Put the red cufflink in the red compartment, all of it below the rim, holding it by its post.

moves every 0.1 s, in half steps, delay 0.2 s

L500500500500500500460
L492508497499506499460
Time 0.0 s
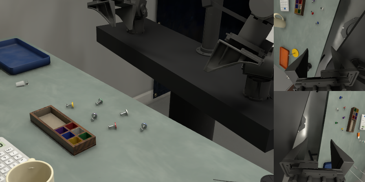C527 R488588530504589454435467432075 L540587451456589487541533585075

L476520493496514493463
L448522487484534493500
L415518477468556493500
L394516467456570495500
L381516460449576497500
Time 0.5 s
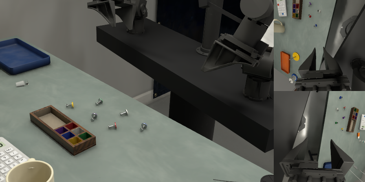C527 R488588530504589454435467432075 L537588453457590492552532579025

L376514457445580501500
L374512455442584504500
L377516458443588505500
L383520464445590504500
L388522467445592504500
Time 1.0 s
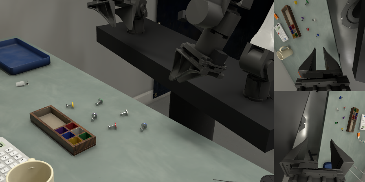C527 R488588530504589454435467432075 L519595452460592496583538541025

L394524472446594502500
L400528475448596501500
L405530478448596498500
L411534481448596498500
L415536482449596497500
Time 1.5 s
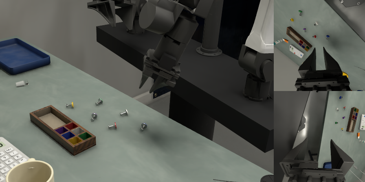C527 R488588530504589454435467432075 L502601450460592496591539485025

L422538484451596495500
L425540484451596495500
L431544484451598495500
L436546487451598495500
L445544487452592494500
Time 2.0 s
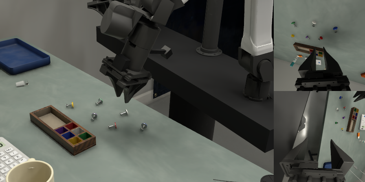C527 R488588530504589454435467432075 L489608451461592496569526433025

L451540487456584495500
L458532486463570497500
L462522484467556498500
L466516483475542500500
L470510484479530501500
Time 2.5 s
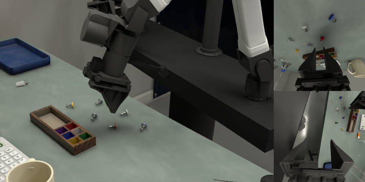C527 R488588530504589454435467432075 L483616451464593496530507405025

hold
L477502489489514503500
L479502490
hold
hold
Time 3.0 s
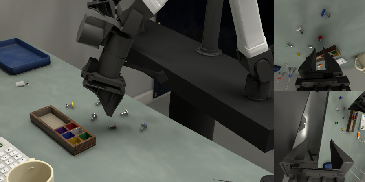C527 R488588530504589454435467432075 L482617450464593494517500401025

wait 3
L503516494494504494500
L518528493494504486500
L517540489494506486500
L510552485493508487500
L506554486493508487500
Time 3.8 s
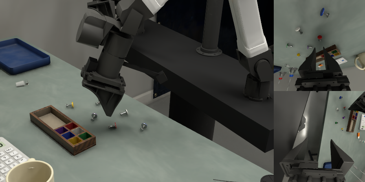C527 R488588530504589454435467432075 L482617450465593494515499401025

L503552489
L497544489494506494500
L493534487
L492526489493504499500
L493522490
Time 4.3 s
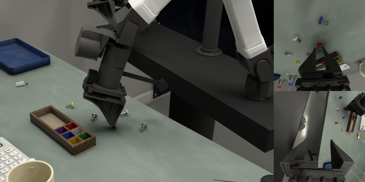C527 R488588530504589454435467432075 L484625450471596495513498401025

hold
hold
hold
hold
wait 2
L496504496497500500497
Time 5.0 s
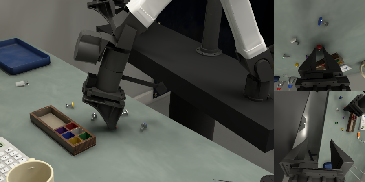C527 R488588530504589454435467432075 L484627449472596494512497401025

L497496500499500501496
L497494500
L497494500501500501497
hold
L499496499499500501497
hold
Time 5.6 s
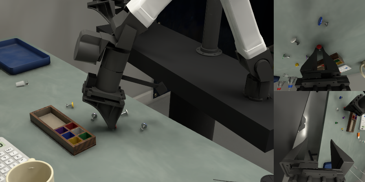C527 R488588530504589454435467432075 L484626449472596494512498401018

L497496500499500501497
hold
L499496499499500501497
hold
L499496499500500500497
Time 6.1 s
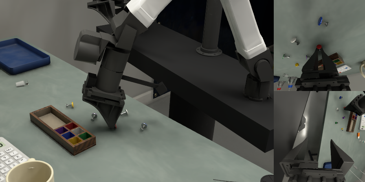C527 R488588530504589454435467432075 L484626449472596494512498401012

hold
hold
hold
L492472494497496503500
L480442489496492507496
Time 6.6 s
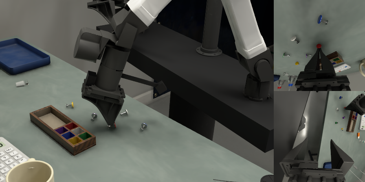C527 R488588530504589454435467432075 L483625449471595494512498401003

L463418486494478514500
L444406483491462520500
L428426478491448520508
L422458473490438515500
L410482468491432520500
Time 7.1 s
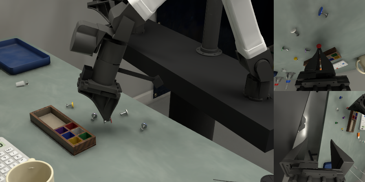C527 R488588530504589454435467432075 L479620448468594491519497402002

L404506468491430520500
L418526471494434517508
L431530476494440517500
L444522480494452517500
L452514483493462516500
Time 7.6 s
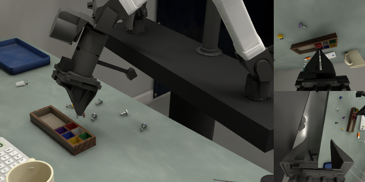C527 R488588530504589454435467432075 L464616443462589476551498414003

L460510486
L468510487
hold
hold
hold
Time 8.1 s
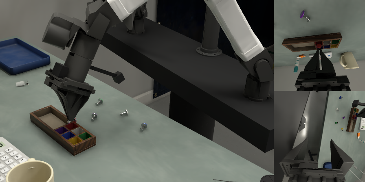C527 R488588530504589454435467432075 L459618441463587468565500424003

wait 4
L486514494497498503500
L490522496499500501500
L492526494
L496530496499500499500
L507536504503500492500
L517540511507502487500
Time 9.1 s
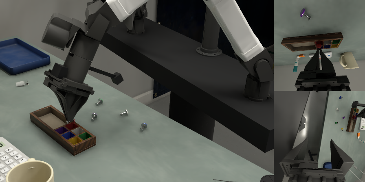C527 R488588530504589454435467432075 L459618441462587467565500424003

L508538511507502490500
L497534508506502497500
L493532507
L491534506
L491536506504502499500
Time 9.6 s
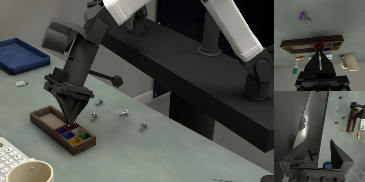C527 R488588530504589454435467432075 L459621441464588468565499424003

L493538504
L493536504
L491530503503502500500
hold
hold
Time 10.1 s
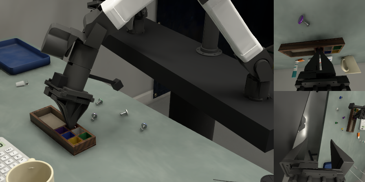C527 R488588530504589454435467432075 L459624441465588468565499424003

L493522504
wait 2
L493520501501500501500
L493518499500500500510
L494518497500500500506
hold
L493518499
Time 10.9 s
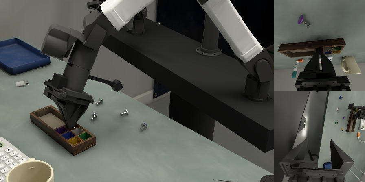C527 R488588530504589454435467432075 L459624441465588468565499424009

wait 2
L493512499
L491480503499500504500
L491444506499498507500
L496422507
L501402510
L506378520503498506500
L507362533508500506500
L518362544511500500500
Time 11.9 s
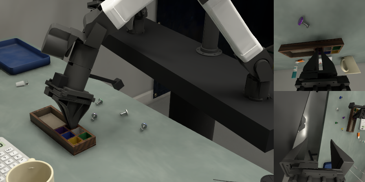C527 R488588530504589454435467432075 L460622441466589468565498424008

L535372553517500494500
L552388561517500489500
L565406565517500486540
L563424561516500487540
L553438551514498489540
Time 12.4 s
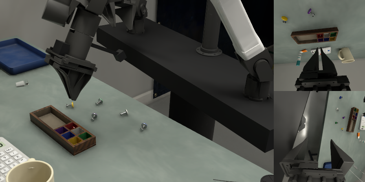C527 R488588530504589454435467432075 L462603446465589471565501424008

L537450537511498494519
hold
hold
hold
hold
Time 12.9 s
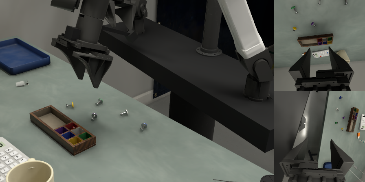C527 R488588530504589454435467432075 L470597452474593476565499424060

hold
hold
hold
hold
hold
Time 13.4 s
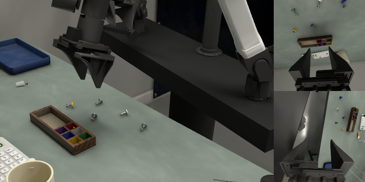C527 R488588530504589454435467432075 L471597452475594476565498424060

hold
hold
hold
hold
hold
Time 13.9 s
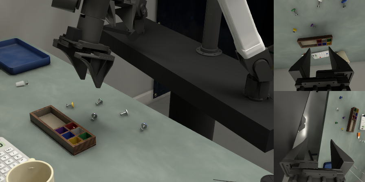C527 R488588530504589454435467432075 L471597452475594476565498424060

done
